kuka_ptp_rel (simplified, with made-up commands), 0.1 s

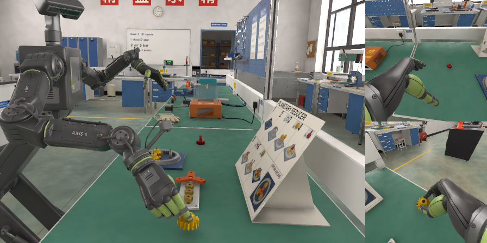R joints 4 65 1 72 34 -44 92, 486 -695 54, 59 8 -80, 14 -99 0, 9, tips 15 30 124, 15 62 125, 7 45 64, -10 43 57, -22 41 52. L joints 22 69 0 127 74 -73 62, 438 271 254, 12 -53 -84, -98 -21 -1, 96, tips 15 12 123, 21 -106 124, 4 -106 125, -13 -107 122, -28 -104 102. Torso joints 404. Base. Camera 399 -1332 399, 11 97 -20, 99 -11 2

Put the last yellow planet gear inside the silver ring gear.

R: PTP_REL {A1 -2.92, A2 0.31, A3 1.89, A4 4.99, A5 -1.22, A6 -2.43, A7 2.43}
R: GRIP(0.0)
